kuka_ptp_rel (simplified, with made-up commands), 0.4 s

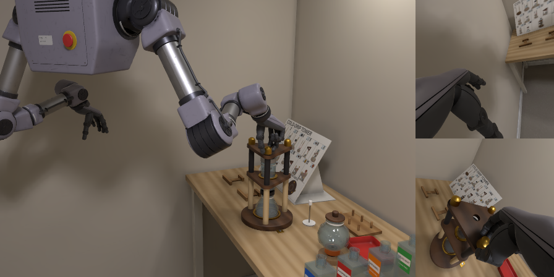R joints -17 33 120 11 -68 36, 405 -413 303, 0 1 -100, 95 -30 0, 29, tips 15 25 124, 22 69 125, 5 69 125, -11 41 64, -27 38 58. L joints -27 14 133 7 -68 10, 333 306 291, 0 -1 -100, -100 0 0, 96, tips 15 12 123, 26 -105 124, 5 -106 125, -16 -106 122, -40 -102 103. Torso joints 779. Base. Camera -827 -835 706, 85 45 -27, 47 -88 -1

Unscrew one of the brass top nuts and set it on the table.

R: PTP_REL {A1 13.19, A2 -19.29, A3 -10.09, A4 -30.87, A5 -22.50, A6 27.32}
R: GRIP(22.4)
R: SET_thumb({thumb_x 0.1, thumb_y 4.2, thumb_z 0.0})
R: SET_index({index_x 0.2, index_y -5.0, index_z 0.0})
R: SET_middle({middle_x 0.0, middle_y -3.5, middle_z 0.1})
L: PTP_REL {A1 -0.06, A2 0.00, A3 0.02, A4 -0.01, A5 0.02, A6 0.01}
